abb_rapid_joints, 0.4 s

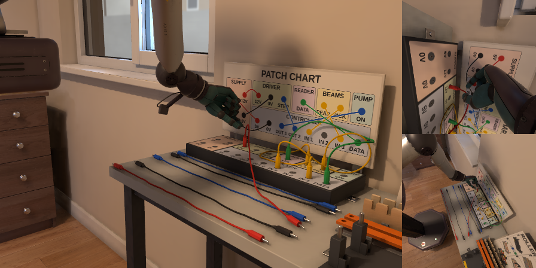R joints 5 68 19 96 32 -51 -92, 656 1 99, 37 -68 -63, 87 49 -1, 6, tips 15 33 124, 16 62 125, 7 44 68, -10 41 60, -22 40 54. Torso joints 777. Base. Camera -98 -701 332, 64 73 -25, 75 -66 1
MoveAbsJ [5.3,68.0,19.1,96.0,32.3,-51.2,-92.4], vmax, fine, tool0;
g_MoveTo 5.7;
Set_thumb [14.7,32.7,123.8];
Set_index [15.5,62.5,125.4];
Set_middle [6.8,44.2,67.6];
Set_ring [-10.1,41.1,60.0];
Set_little [-21.8,39.8,53.9];
Set_torso [776.8];
Set_base [0.0,0.0,0.0];

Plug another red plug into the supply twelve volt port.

MoveAbsJ [13.5,56.0,20.1,106.0,38.9,-44.7,-93.4], vmax, fine, tool0;
g_MoveTo 5.9;
Set_thumb [14.8,32.4,123.8];
Set_index [15.5,61.5,125.4];
Set_middle [6.1,44.8,72.1];
Set_ring [-10.1,41.1,64.7];
Set_little [-20.9,39.0,59.1];
